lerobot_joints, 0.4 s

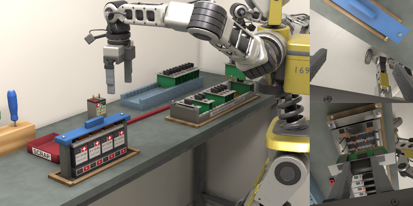R joints 110 108 -93 137 -82 104 -41, 235 -386 168, 1 2 -100, -95 32 0, 31. L joints -26 124 30 94 120 -88 20, 418 381 265, 0 0 -100, 0 -100 0, 110. Torso joints 422. Base. Camera -183 1695 687, 33 -89 -32, -94 -35 -1
{"right_j1.pos": 109.6, "right_j2.pos": 107.6, "right_j3.pos": -93.5, "right_j4.pos": 136.5, "right_j5.pos": -82.1, "right_j6.pos": 103.8, "right_j7.pos": -41.0, "right_grip.pos": 28, "left_j1.pos": -25.8, "left_j2.pos": 124.1, "left_j3.pos": 29.9, "left_j4.pos": 94.2, "left_j5.pos": 120.2, "left_j6.pos": -87.6, "left_j7.pos": 19.9, "left_grip.pos": 100, "t1.pos": 421.9, "forward.pos": 0.0, "left.pos": 0.0, "turn_left.pos": 0.0}

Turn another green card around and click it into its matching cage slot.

{"right_j1.pos": 109.0, "right_j2.pos": 107.9, "right_j3.pos": -93.9, "right_j4.pos": 136.8, "right_j5.pos": -82.8, "right_j6.pos": 103.0, "right_j7.pos": -41.2, "right_grip.pos": 19, "left_j1.pos": -25.8, "left_j2.pos": 124.1, "left_j3.pos": 29.9, "left_j4.pos": 94.2, "left_j5.pos": 120.2, "left_j6.pos": -87.6, "left_j7.pos": 19.9, "left_grip.pos": 100, "t1.pos": 421.9, "forward.pos": 0.0, "left.pos": 0.0, "turn_left.pos": 0.0}
